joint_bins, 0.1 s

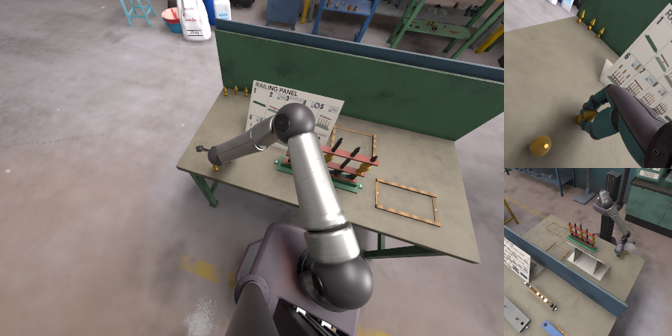R joints -40 72 36 83 78 -56 -56, 394 482 32, 1 0 -100, 99 11 1, 5, tips 15 33 124, 24 54 125, 6 54 124, -10 41 57, -21 41 52. Torso joints 728. Base. Head 25 62. Camera 1 183 834, 43 19 -88, 42 -91 0

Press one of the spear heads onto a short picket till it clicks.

130 124 129 131 130 128 127 0 128 128 128 128 128 128 128 128 128 128 128 128 128 129 127 128 128 128 128 128 128
